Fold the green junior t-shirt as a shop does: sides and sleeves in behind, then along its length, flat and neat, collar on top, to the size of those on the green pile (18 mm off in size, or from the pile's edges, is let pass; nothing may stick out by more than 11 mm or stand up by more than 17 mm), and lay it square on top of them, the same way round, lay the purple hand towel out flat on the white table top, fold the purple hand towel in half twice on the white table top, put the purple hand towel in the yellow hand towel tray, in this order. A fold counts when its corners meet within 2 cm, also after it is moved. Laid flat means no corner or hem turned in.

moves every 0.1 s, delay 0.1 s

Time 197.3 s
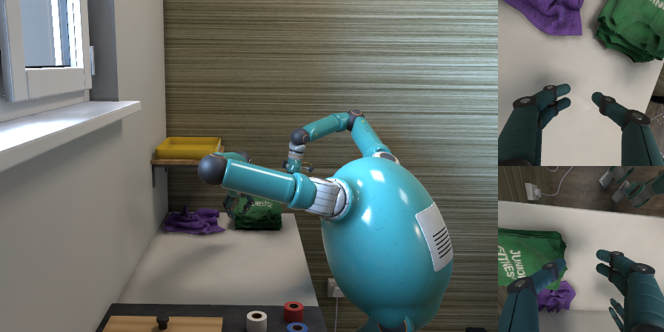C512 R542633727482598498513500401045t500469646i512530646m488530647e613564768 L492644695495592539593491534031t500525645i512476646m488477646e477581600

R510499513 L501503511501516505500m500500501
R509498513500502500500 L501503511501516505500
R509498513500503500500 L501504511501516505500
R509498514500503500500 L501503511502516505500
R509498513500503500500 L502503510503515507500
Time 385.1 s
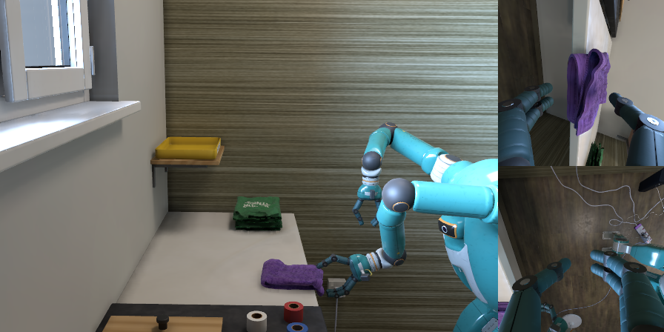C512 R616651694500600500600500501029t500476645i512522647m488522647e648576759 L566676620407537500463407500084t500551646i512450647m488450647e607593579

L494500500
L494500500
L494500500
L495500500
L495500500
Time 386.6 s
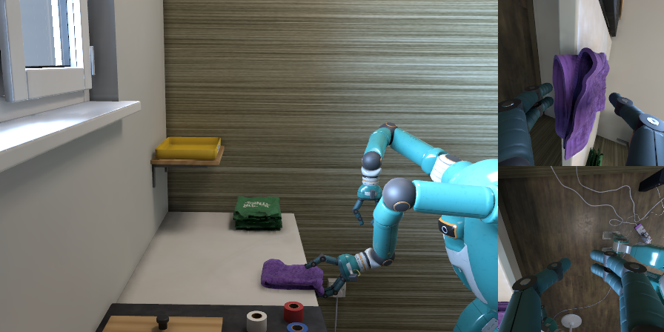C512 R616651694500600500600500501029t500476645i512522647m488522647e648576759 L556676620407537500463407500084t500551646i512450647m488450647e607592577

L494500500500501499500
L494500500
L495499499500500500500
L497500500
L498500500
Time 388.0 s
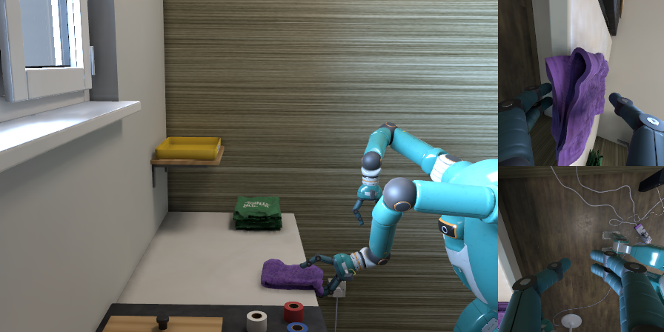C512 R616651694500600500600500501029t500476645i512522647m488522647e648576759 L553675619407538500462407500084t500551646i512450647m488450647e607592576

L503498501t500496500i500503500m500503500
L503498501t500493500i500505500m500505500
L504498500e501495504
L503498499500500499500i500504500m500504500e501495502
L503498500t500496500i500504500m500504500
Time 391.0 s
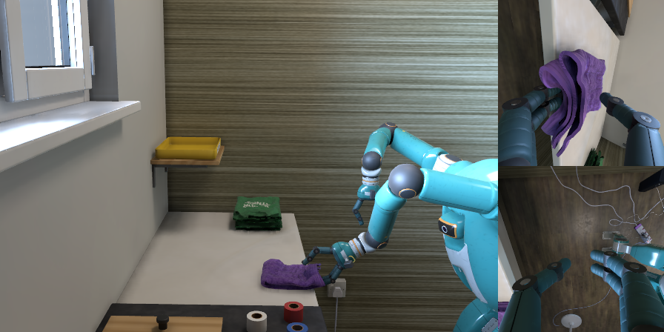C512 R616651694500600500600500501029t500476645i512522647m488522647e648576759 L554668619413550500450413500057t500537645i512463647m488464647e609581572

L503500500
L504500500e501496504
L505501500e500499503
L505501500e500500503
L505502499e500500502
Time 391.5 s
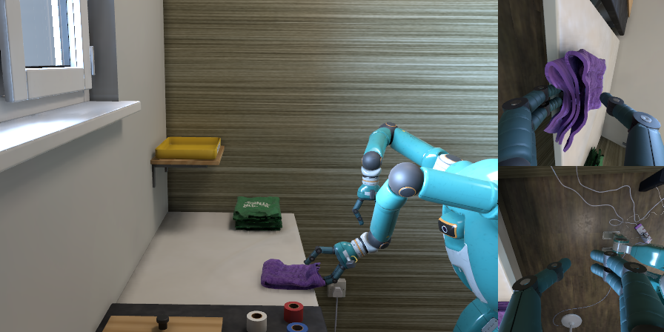C512 R616651694500600500600500501029t500476645i512522647m488522647e648576759 L556669619413550500450413500057t500537645i512463647m488464647e609580573

L504497501500500500500e501497501
L506503500
L505501500
hold
L502500500
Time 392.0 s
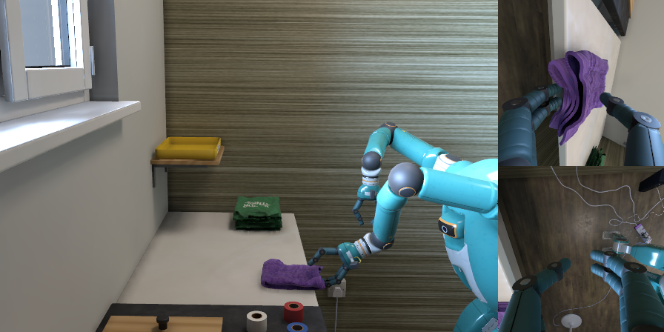C512 R616651694500600500600500501029t500476645i512522647m488522647e648576759 L559669619413550500450413500056t500537645i512463647m488464647e609581573

hold
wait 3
L501501500t500502500i500499500m500499500
L502502500
L503503500t500503500i500497500m500497500
L503503500i500498500
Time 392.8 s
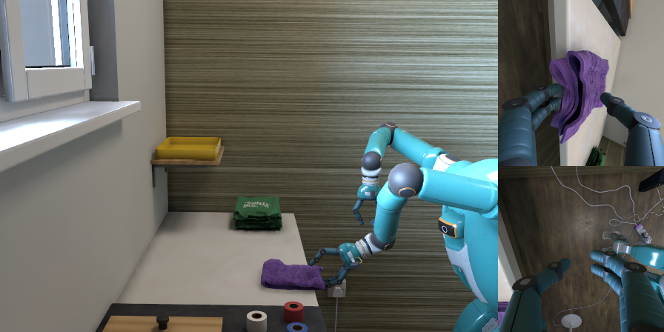C512 R616651694500600500600500501029t500476645i512522647m488522647e648576759 L560670619413550500450413500058t500538645i512463647m488463647e609581573

L503504500t500504500i500496500m500496500
L502505500t500504500i500496500m500496500
L501506500t500504500i500496500m500496500
L499507500t500505500i500495500m500495500
L498507500
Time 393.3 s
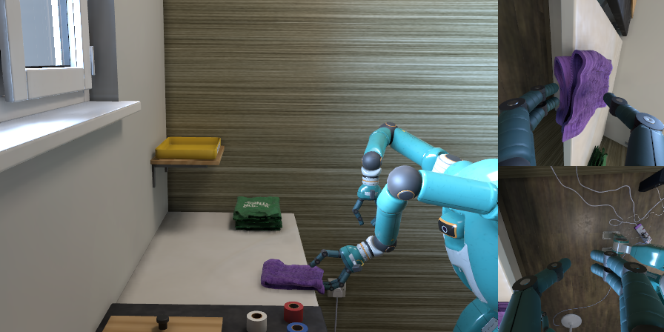C512 R616651694500600500600500501029t500476645i512522647m488522647e648576759 L561672619413550500450413500068t500543645i512458647m488458647e608584574

L498507500t500505500i500495500m500495500
L497507500m500496500
L497506500t500505500i500495500m500495500
L496505500
L495505500t500504500i500496500m500496500
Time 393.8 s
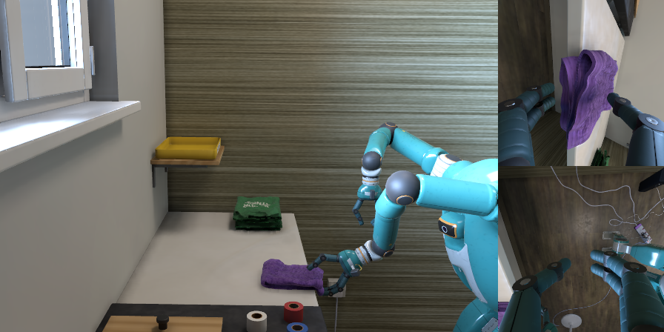C512 R616651694500600500600500501029t500476645i512522647m488522647e648576759 L559676619413550500450413500079t500549645i512453647m488452647e607587574

L495505500t500503500i500497500m500497500e500501505
L495504500t500503500i500497500m500497500e500500505
L495503500t500503500i500497500m500497500e499504500
L494503499e499505498
L493502500t500502500i500497500m500497500e500502500
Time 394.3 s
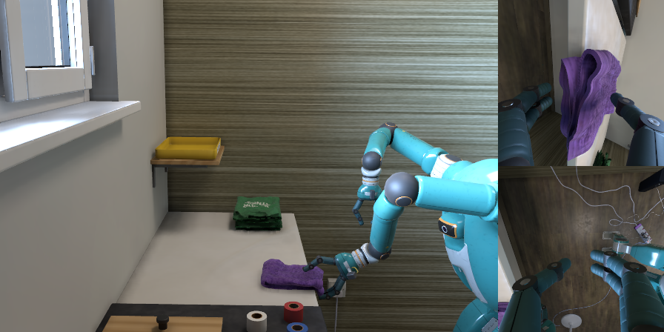C512 R616651694500600500600500501029t500476645i512522647m488522647e648577759 L557679619413550500450413500090t500554646i512448647m488448647e607589575

L494501501
L495503500t500502500
L495501500
L496500500t500501500
L498500500
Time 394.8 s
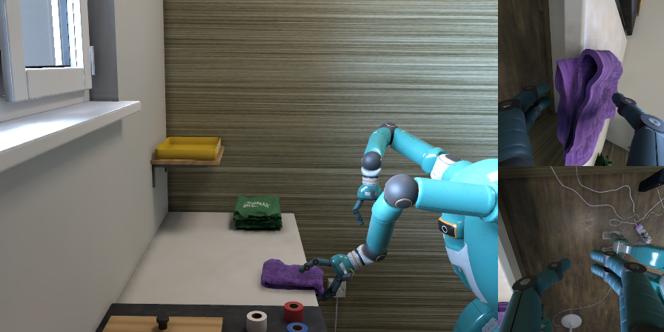C512 R616651694500600500600500501029t500476645i512522647m488522647e648576759 L554679619413550500450413500094t500556646i512445647m488445647e607589575

L498500500
L499500500
hold
hold
hold
L500501500500499500500
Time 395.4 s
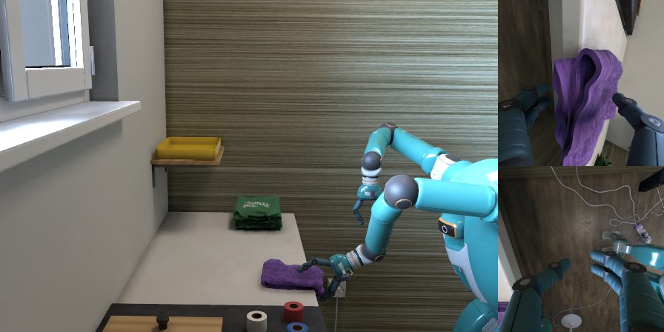C512 R616651694500600500600500501029t500476645i512522647m488522647e648576759 L553679619413550500450413500094t500556646i512445647m488445647e607590575

L500502500
L500503500
L500503500
L500503500
L500503500
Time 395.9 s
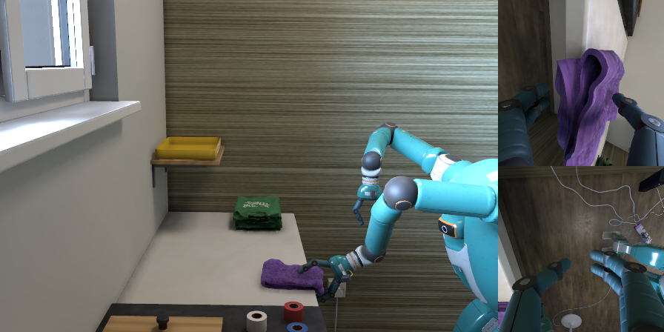C512 R616651694500600500600500501029t500476645i512522647m488522647e648576759 L553680619413550499450413500094t500556646i512445647m488445647e607591575

L500503500
L500503500
L500503500
L500503500
L500503500
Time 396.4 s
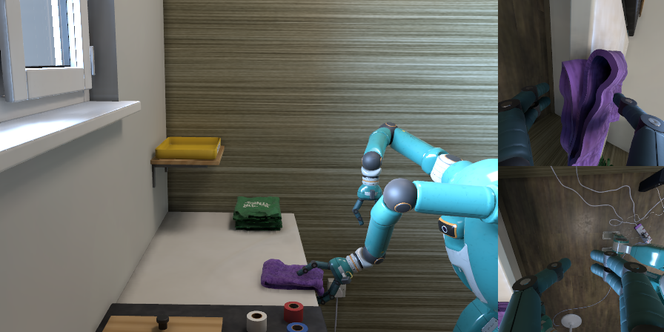C512 R616651694500600500600500501029t500476645i512522647m488522647e648576759 L553682619413550499450413500094t500556646i512445647m488445647e607592576

L500503500
L500503500
L500503500
L500503500
L500503500
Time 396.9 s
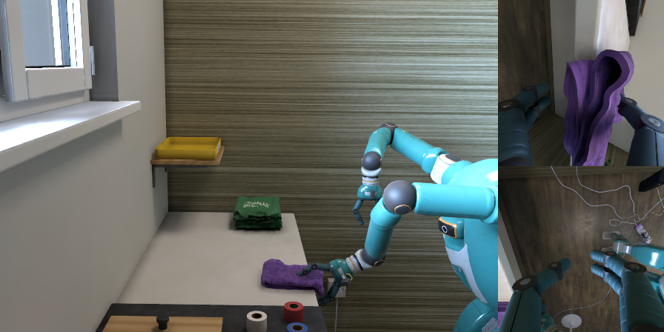C512 R616651694500600500600500501029t500476645i512522647m488522647e648576759 L553684619413550499450413500094t500556646i512445647m488445647e606594576

L500503500
L500503500
L500503500
L500503500
L500503500t500499500
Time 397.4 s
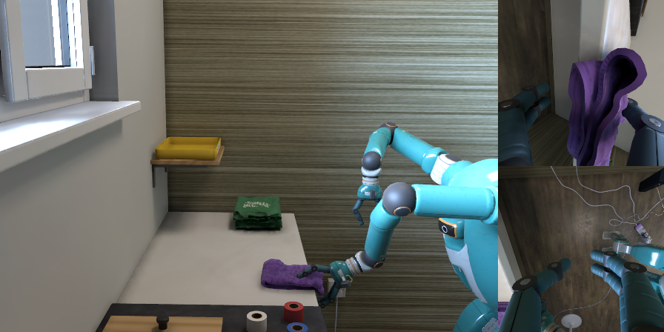C512 R616651694500600500600500501029t500476645i512522647m488522647e648576759 L553685619413550499450413500095t500557645i512445647m488445647e606595576

L500503500
L500500500t500498500
hold
Lt500496501
hold
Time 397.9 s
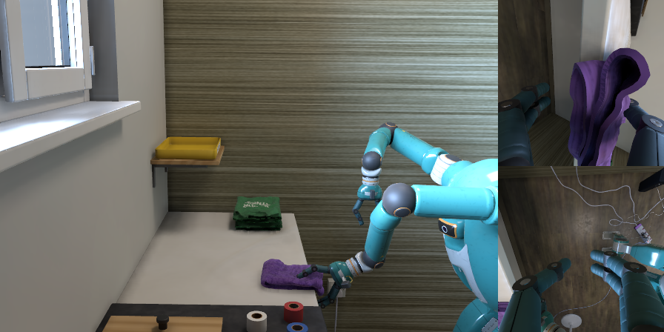C512 R616651694500600500600500501029t500476645i512522647m488522647e648576759 L553685619413550499450413500095t500558645i512445647m488445647e606596576

hold
Lt500496501
Lt500496500
hold
L501501500t500496500
L503501500
L504501500
L505501500
L506501500
L506501500
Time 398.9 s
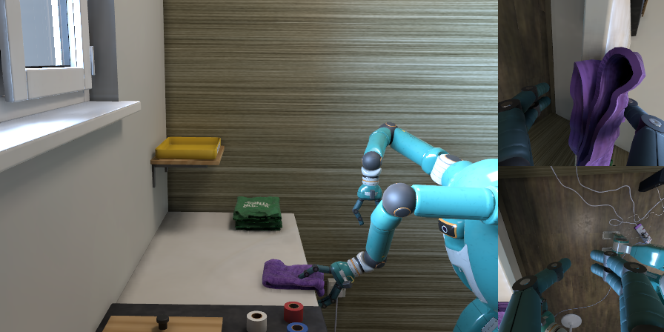C512 R616651694500600500600500501029t500476645i512522647m488522647e648576759 L555685619413550499450413500095t500557645i512445647m488445647e606596576

L506501500
L506501500t500495501
L506501500
L505501500
L505501500
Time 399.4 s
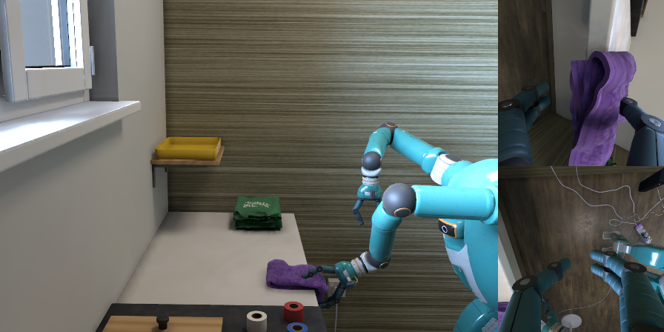C512 R616651694500600500600500501029t500476645i512522647m488522647e648576759 L557685619413550499450413500094t500557646i512445647m488445647e606596576

L504501500
L503501500t500496500
hold
hold
hold
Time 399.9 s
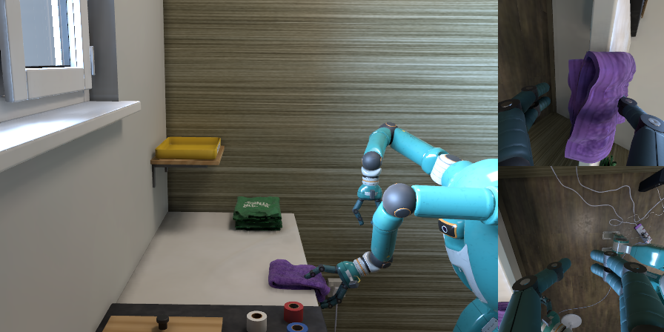C512 R616651694500600500600500501029t500476645i512522647m488522647e648576759 L559685619413550499450413500094t500556646i512445647m488445647e606596576

hold
hold
hold
hold
hold
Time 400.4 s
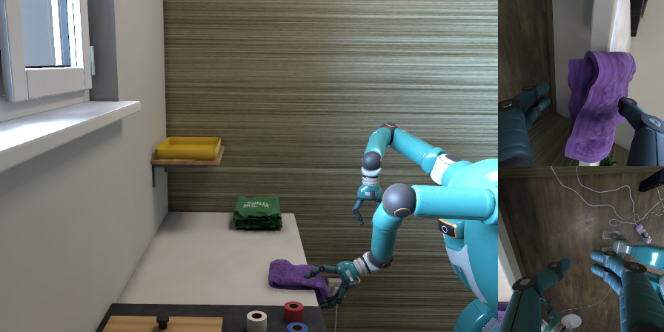C512 R616651694500600500600500501029t500476645i512522647m488522647e648576759 L559685619413550499450413500094t500556645i512445647m488445647e606596576

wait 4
L500500500
L499498499499501501500
L499496499499501502500t500496500
L499495500500500503500
L498495500500500504500
L498497500500500505500t500499500e500501505
